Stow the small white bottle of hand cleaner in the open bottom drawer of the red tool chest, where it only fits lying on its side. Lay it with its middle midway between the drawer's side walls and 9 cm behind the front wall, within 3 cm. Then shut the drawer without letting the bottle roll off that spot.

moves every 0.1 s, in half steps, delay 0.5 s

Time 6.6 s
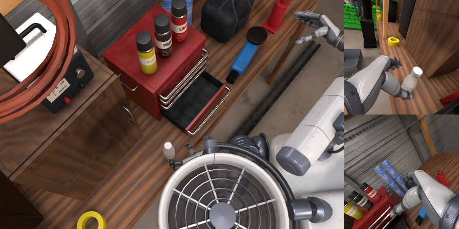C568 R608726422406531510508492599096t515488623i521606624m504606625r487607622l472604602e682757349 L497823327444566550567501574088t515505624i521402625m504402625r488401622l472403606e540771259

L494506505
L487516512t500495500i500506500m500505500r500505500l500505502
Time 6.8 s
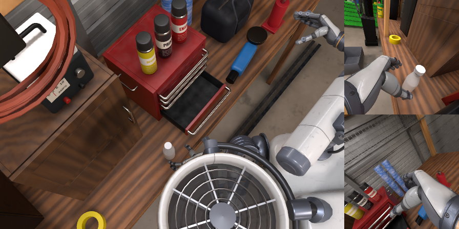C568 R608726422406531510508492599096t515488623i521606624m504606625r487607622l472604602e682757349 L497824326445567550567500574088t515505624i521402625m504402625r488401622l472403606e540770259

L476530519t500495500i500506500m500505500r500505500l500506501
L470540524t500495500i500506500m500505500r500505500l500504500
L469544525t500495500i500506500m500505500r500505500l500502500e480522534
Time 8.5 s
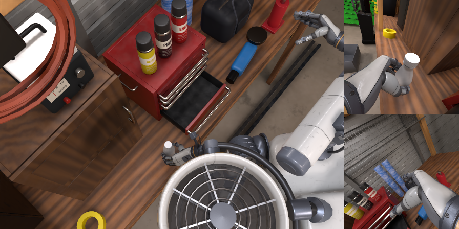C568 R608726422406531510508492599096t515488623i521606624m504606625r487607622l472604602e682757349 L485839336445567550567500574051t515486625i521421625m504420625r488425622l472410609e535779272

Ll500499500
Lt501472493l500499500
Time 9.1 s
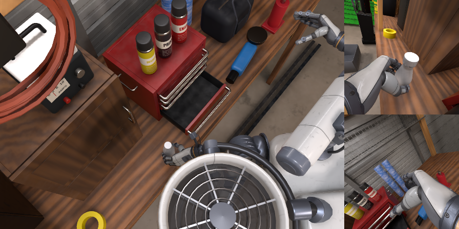C568 R608726422406531510508492599096t515488623i521606624m504606625r487607622l472604602e682757349 L485839336445567550567500574048t516484624i521421625m504421625r487426621l472413610e535779272

L500482503497502500500
L501472507496504501500l500499500
L504464510489508502500
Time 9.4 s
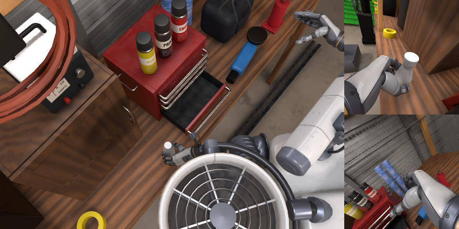C568 R608726422406531510508492599096t515488623i521606624m504606625r487607622l472604602e682757349 L485839336445567550567500574048t516484624i521421625m504421625r487426621l472413610e535779272

L508462515483514502500
L510464520477518502500
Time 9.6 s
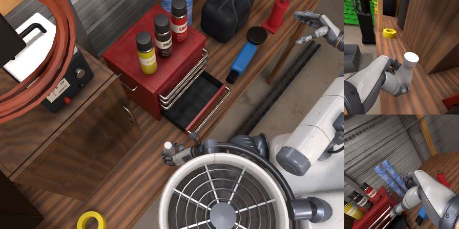C568 R608726422406531510508492599096t515488623i521606624m504606625r487607622l472604602e682757349 L485839336445567549567500574048t515484624i521421625m504421625r487426621l473412610e535779272

L513470523473520503500
L513472526471522504500
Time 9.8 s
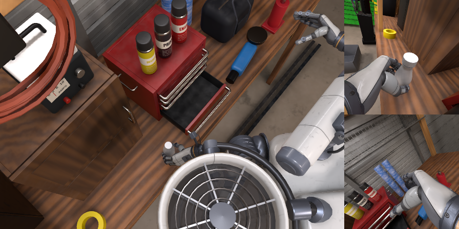C568 R608726422406531510508492599096t515488623i521606624m504606625r487607622l472604602e682757349 L485837336445568549568501574048t515484624i521421625m504421625r487426621l473412610e534778271

L513470526471522504500
L514472525473522503500
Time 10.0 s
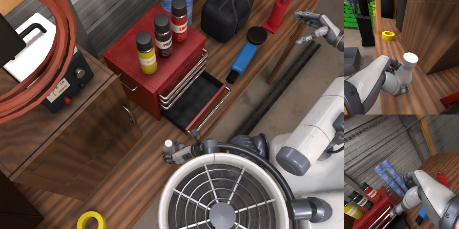C568 R608726422406531510508492599096t515488623i521606624m504606625r487607622l472604602e682757349 L486833337447570547570505571048t515484624i521421625m504421625r487426621l473412610e533778270

L514474525474522504500
L514474525473522506500
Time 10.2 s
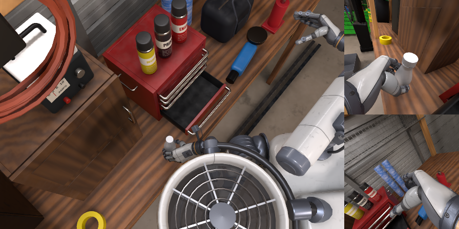C568 R608726422406531510508492599096t515488623i521606624m504606625r487607622l472604602e682757349 L487830339449574544575512565048t515484624i521422625m504421625r487426621l473412610e532778271

L517474525471524504500e475500520
L517476525473524503500
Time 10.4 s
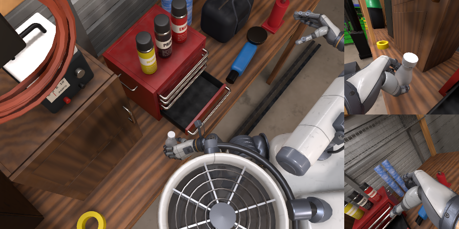C568 R608726422406531510508492599096t515488623i521606624m504606625r487607622l472604602e682757349 L489827342452578540580520557048t515484624i521422625m504421625r487426621l473412610e530778273

L516478524474522504500
L517478525473524506500
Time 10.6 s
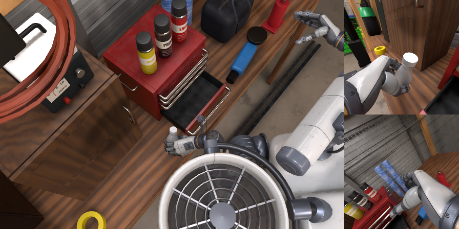C568 R608726422406531510508492599096t515488623i521606624m504606625r487607622l472604602e682757349 L490824344454581535584526548048t515484624i521422625m504421625r487426621l473412610e528778274

L518478527473524506500e495506521
L520480528474524504500e506510519
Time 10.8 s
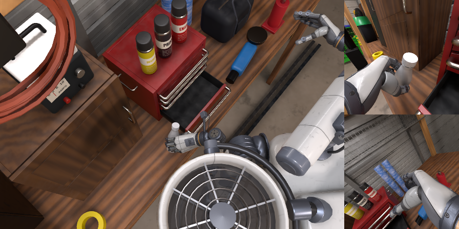C568 R608726422406531510508492599096t515488623i521606624m504606625r487607622l472604602e682757349 L492821347455584530587533537048t515484624i521422625m504421625r487426621l473412610e526778276

L520482528474524504500e505510520
L520482528473524506500e506510522
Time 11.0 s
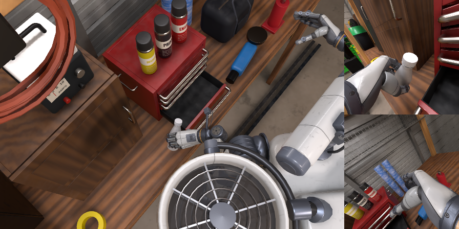C568 R608726422406531510508492599096t515488623i521606624m504606625r487607622l472604602e682757349 L494819350457587525589537526048t515484624i521422625m504421625r487427621l473412610e524778278

L520484531473524506500e510510523
L522486531474524504500e508510527
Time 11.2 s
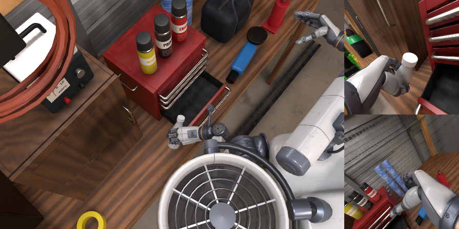C568 R608726422406531510508492599096t515488623i521606624m504606625r487607622l472604602e682757349 L496817352457588520590541514048t515484624i521422625m504421625r487427621l473412610e523779281

L524488532474524504500e511510528
L524490532473524506500e517512528
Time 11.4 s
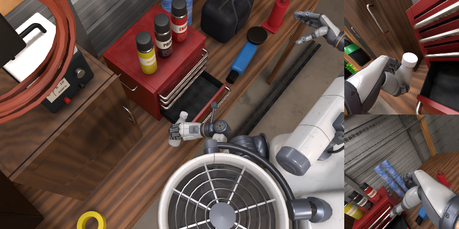C568 R608726422406531510508492599096t515488623i521606624m504606625r487607622l472604602e682757349 L498815355457589515590543502048t515484624i521422625m504421625r487427621l473412610e523780283

L524494535473524506500e511510533
L526496538474524504500
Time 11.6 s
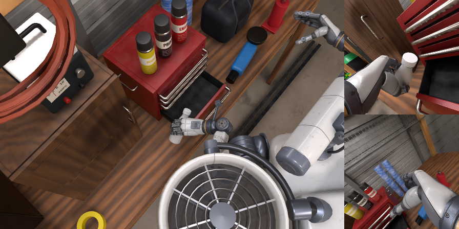C568 R608726422406531510508492599096t515488623i521606624m504606625r487607622l472604602e682757349 L500813358456589509589544489048t515484624i521422625m504421625r487427621l473412610e524781285

L526498538474524504500
L528502540474524504500
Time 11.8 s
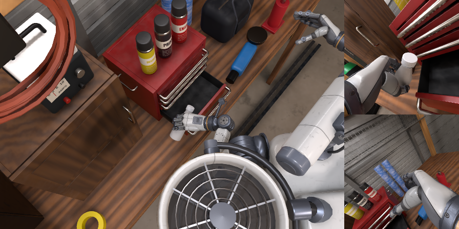C568 R608726422406531510508492599096t515488623i521606624m504606625r487607622l472604602e682757349 L503812361456590504587544477048t515484624i521422625m504421625r487427621l473412610e526783289

L529504544474524504500
L531508547473524503500
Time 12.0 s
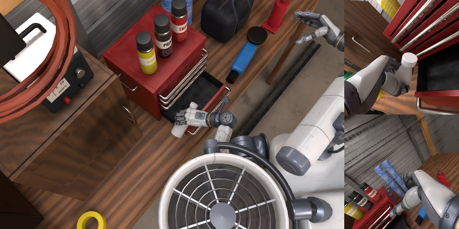C568 R608726422406531510508492599096t515488623i521606624m504606625r487607622l472604602e682757349 L505811365454589499583543464048t515484624i521422625m504421625r487427621l473412610e527784292

L533512551473524503500
L534516553476524503500
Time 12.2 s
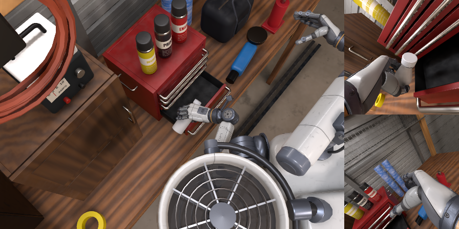C568 R608726422406531510508492599096t515488623i521606624m504606625r487607622l472604602e682757349 L508811369452588494579540453048t515484624i521422625m504421625r487427621l473412610e527784297

L534516556476524503500
L531518553477522502500t499472493r500502500
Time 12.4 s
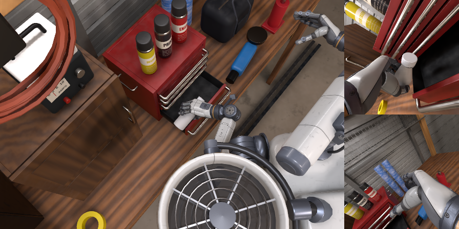C568 R608726422406531510508492599096t515488623i521606624m504606625r487607622l472604602e682757349 L511811373450586490573536442048t515484624i521422625m504421625r487427621l473412610e528785302

L527516545480518502500
L521512532486512499500e504492537
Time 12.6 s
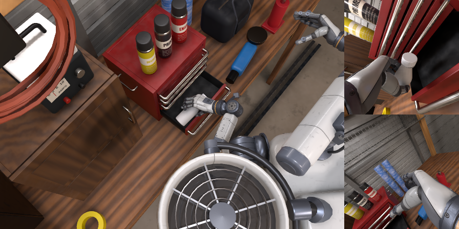C568 R608726422406531510508492599096t515488623i521606624m504606625r487607622l472604602e682757349 L514812379448584485567530432048t516484624i521422625m504421625r487427621l473412610e529785308

L513508521492508500500e494492527
L504502510
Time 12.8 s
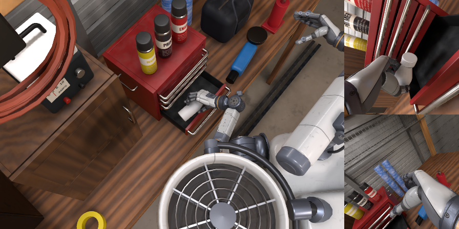C568 R608726422406531510508492599096t515488623i521606624m504606625r487607622l472604602e682757349 L518814384445582482560524424048t516484624i521422625m504421625r487427621l473412610e531785314

hold
L501498499
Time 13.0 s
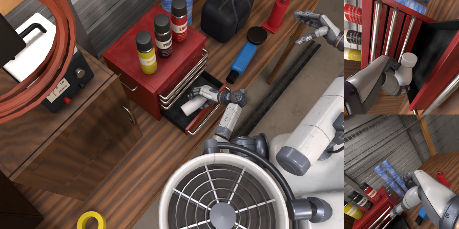C568 R608726422406531510508492599096t515488623i521606624m504606625r487607622l472604602e682757349 L521816390443580479554517418048t515484624i521422625m504421625r487427621l473412610e533784319

hold
hold
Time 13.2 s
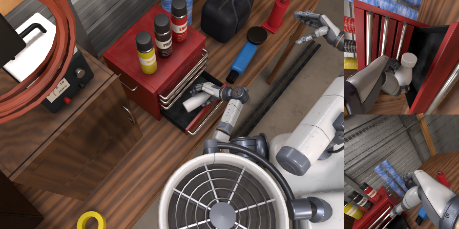C568 R608726422406531510508492599096t515488623i521606624m504606625r487607622l472604602e682757349 L523818393442579477551513415048t515484624i521422625m504421625r487427621l473412610e533783322

hold
L497506503500500503500
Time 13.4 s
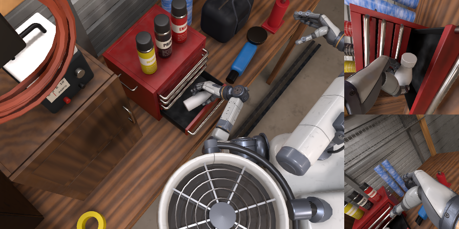C568 R608726422406531510508492599096t515488623i521606624m504606625r487607622l472604602e682757349 L523818394442578477550512414048t515484624i521422625m504421625r487427621l473412610e533783323

L493516507500500508500
L488528511501502513500
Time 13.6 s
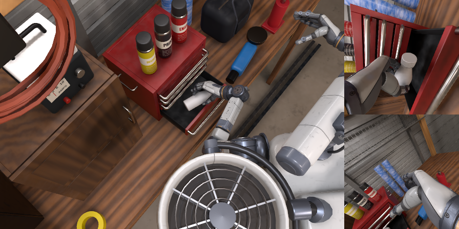C568 R608726422406531510508492599096t515488623i521606624m504606625r487607622l472604602e682757349 L523818394442578477550512414048t515484624i521422625m504421625r487427621l473412610e533783322

L486540515501504516500
L484546515499510511500
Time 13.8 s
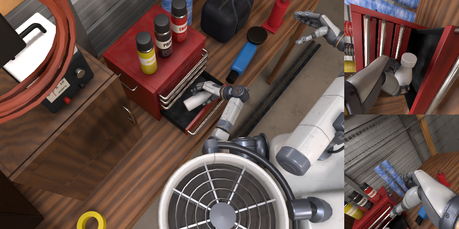C568 R608726422406531510508492599096t515488623i521606624m504606625r487607622l472604602e682757349 L523818394442578477550512414048t515484624i521422625m504421625r487427621l473412610e533783322

L484548515497516508500
L482544513494524505500
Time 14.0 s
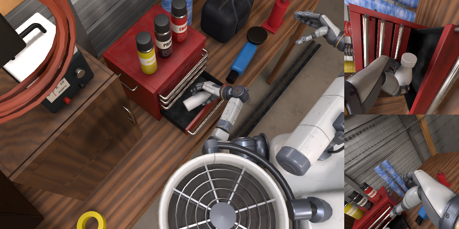C568 R608726422406531510508492599096t515488623i521606624m504606625r487607622l472604602e682757349 L522820394440577477550514414048t515484624i521422625m504421625r487427621l473412610e533783323

L484540515491528502500
L487534512490532501500
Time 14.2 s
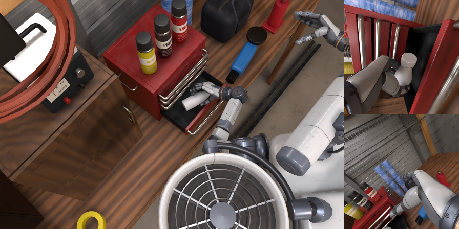C568 R608726422406531510508492599096t515488623i521606624m504606625r487607622l472604602e682757349 L520824396435573478547516414048t515484624i521422625m504421625r487427621l473412610e534783324

L487526512490534501500
L488516511493534501500
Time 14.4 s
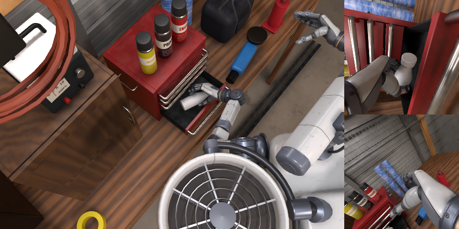C568 R608726422406531510508492599096t515488623i521606624m504606625r487607622l472604602e682757349 L518830398432570481542517411048t515484624i521422625m504421625r487427621l473412610e533783324

L488510508494536503500
L490506507494536503500
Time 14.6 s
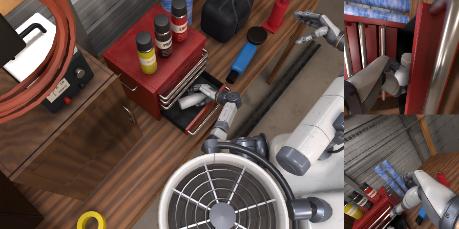C568 R608726422406531510508492599096t515488623i521606624m504606625r487607622l472604602e682757349 L516834400429569486532514406048t515484624i521422625m504421625r487427621l473412610e531783324

L491504505496536501500
L493502504499536501500
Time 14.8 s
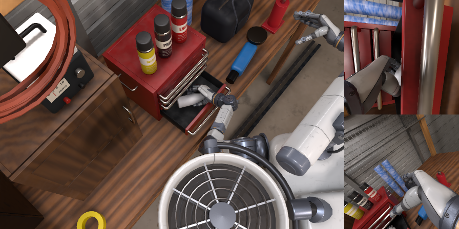C568 R608726422406531510508492599096t515488623i521606624m504606625r487607622l472604602e682757349 L514837401427568493519510402048t515484624i521422625m504421625r487427621l473412610e528782322

L494502503499536501500e451478485
L496502501499536501500
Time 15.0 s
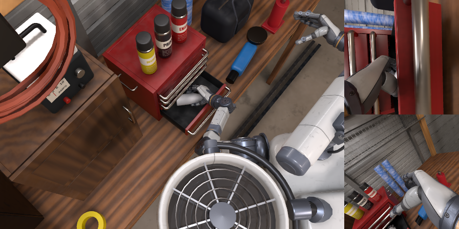C568 R608726422406531510508492599096t515488623i521606624m504606625r487607622l472604602e682757349 L513839403426568501506508400048t515484624i521422625m504421625r487427621l473412610e523781320

L496502501497536500500
L499502499497536500500
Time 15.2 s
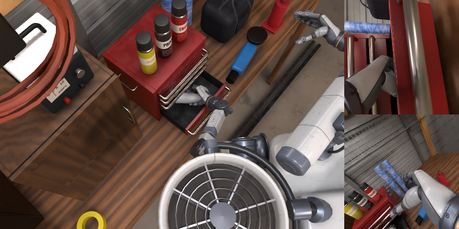C568 R608726422406531510508492599096t515488623i521606624m504606625r487607622l472604602e682757349 L512839404427567510492506400048t515484624i521422625m504421625r487427621l473412610e519780318

L500504497497534500500
L502506496497534500500
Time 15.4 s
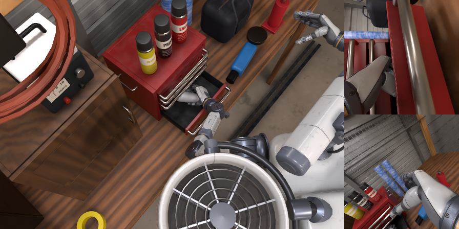C568 R608726422406531510508492599096t515488623i521606624m504606625r487607622l472604602e682757349 L512840404428567520478505403048t515484624i521422625m504421625r487427621l473412610e514778316

L502506496496532498500
L499506496497524500500
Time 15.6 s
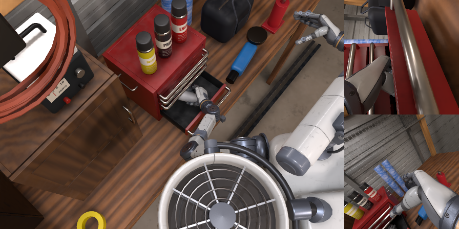C568 R608726422406531510508492599096t515488623i521606624m504606625r487607622l472604602e682757349 L511840405432567529465504407048t515484624i521422625m504421625r487427621l473412610e509775315

L499502499499514501500
L501500499497506500500
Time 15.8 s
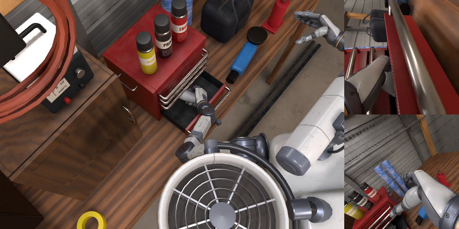C568 R608726422406531510508492599096t515488623i521606624m504606625r487607622l472604602e682757349 L511841405436568537453503412048t515484624i521422625m504421625r487427621l473412610e505773314

L500498500500502500500
L500498500
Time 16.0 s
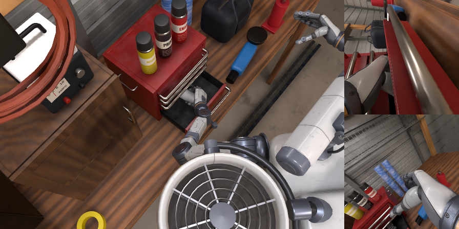C568 R608726422406531510508492599096t515488623i521606624m504606625r487607622l472604602e682757349 L512842405442569543442502419048t515484624i521422625m504421625r487427621l473412610e503771313

hold
hold
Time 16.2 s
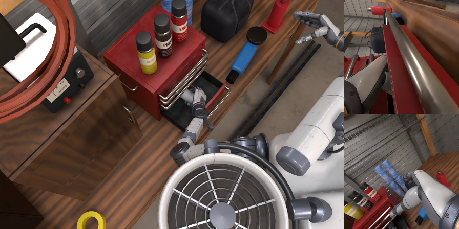C568 R608726422406531510508492599096t515488623i521606624m504606625r487607622l472604602e682757349 L512842405444569546437501422048t515484624i521422625m504421625r487427621l473412610e502770313

hold
Lt499486498i500508499m500506499r500501500
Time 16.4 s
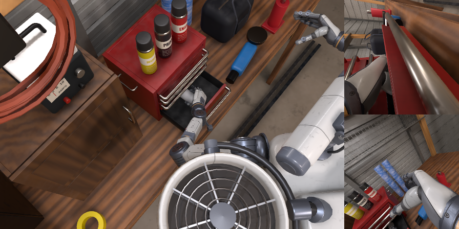C568 R608726422406531510508492599096t515488623i521606624m504606625r487607622l472604602e682757349 L512842405445569547436501423048t515484624i521422625m504421625r487427621l473412610e501769313

Lt500501500i500501500m500501500r500501500l500499500
L500496500t500502500i500498500m500498500r500498500l500498499
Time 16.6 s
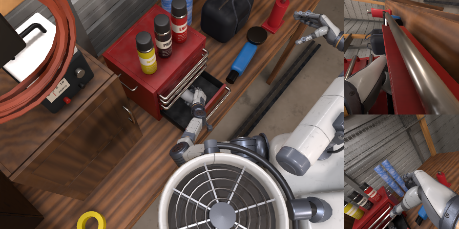C568 R608726422406531510508492599096t515488623i521606624m504606625r487607622l472604602e682757349 L512842405444569547436501423048t515484624i521422625m504421625r487427621l473412610e501770313

Lt500503500i500496500m500495500r500495500l500496499
Lt500509500i500490500m500489500r500486500l500491496
L500500500t500515500i500486500m500489500r500484500l500490496
L501498499t500510500i500491500r500487500l500495498
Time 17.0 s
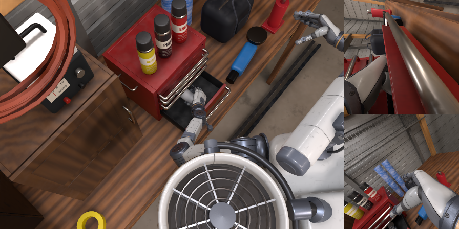C568 R608726422406531510508492599096t515488623i521606624m504606625r487607622l472604602e682757349 L512842405444569547436501423049t515485624i521421625m504421626r487427621l473412610e501770313

L503494497t500503500i500497500l500501500
L505488493i500501500l500505502
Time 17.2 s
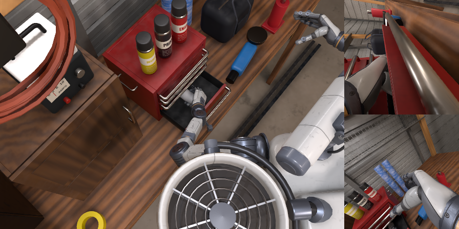C568 R608726422406531510508492599096t515488623i521606624m504606625r487607622l472604602e682757349 L512842405444569547436501423053t515487624i521419625m504420626r487426621l473411609e501769313

L510478491
L518466484499498499500
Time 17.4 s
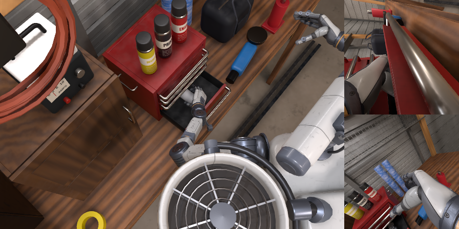C568 R608726422406531510508492599096t515488623i521606624m504606625r487607622l472604602e682757349 L512841405444569547436501423065t515493625i521413626m504412626r487417622l473405607e501769313

L524456479500494497500
L533452473502490496500
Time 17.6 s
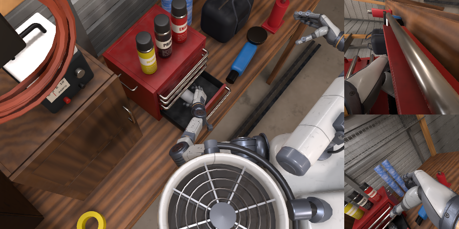C568 R608726422406531510508492599096t515488623i521606624m504606625r487607622l472604602e682757349 L512841405444569547436501423078t515500625i521407625m504408626r487409622l473401605e501769313

L539452468500484494500
L545456463500478492500
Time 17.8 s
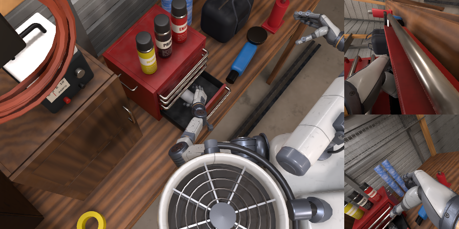C568 R608726422406531510508492599096t515488623i521606624m504606625r487607622l472604602e682757349 L513839404444569547436501423077t515499625i521407626m504408626r487408622l473405607e499768312

L550462460502474490500e512514489
L555472456502470487500
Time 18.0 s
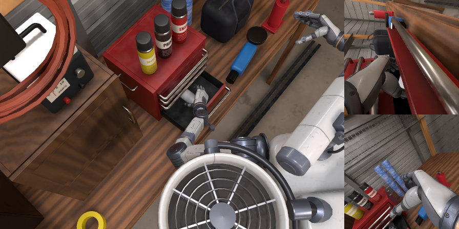C568 R608726422406531510508492599096t515488623i521606624m504606625r487607622l472604602e682757349 L515835402444569546437501422076t515499625i521408625m504408626r487408622l472406607e497765311

L558480454502468487500
L564494448501468489500
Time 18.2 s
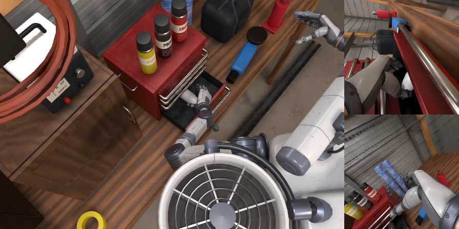C568 R608726422406531510508492599096t515488623i521606624m504606625r487607622l472604602e682757349 L519830399444570544441503419076t515499625i521408625m504408626r487408622l472406607e496765309

L567506443501470489500
L567520443502472490500
